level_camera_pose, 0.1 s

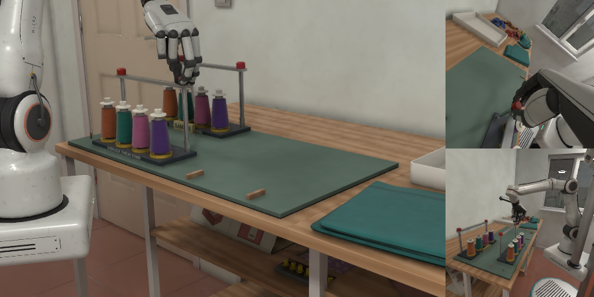R -109 243 1500, 1 100 1, 58 0 -82, 17, tips 21 47 177, 34 86 179, 9 84 178, -15 61 79, -31 60 72. Base. Camera 466, -1 28 96, 100 3 0
R473561625501600501558500418017t500500500i500500500m500500500r500500500l500500500 B500500500

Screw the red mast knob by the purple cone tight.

R473561625500600500516500401001t503515496i498492498m500494497l501500500
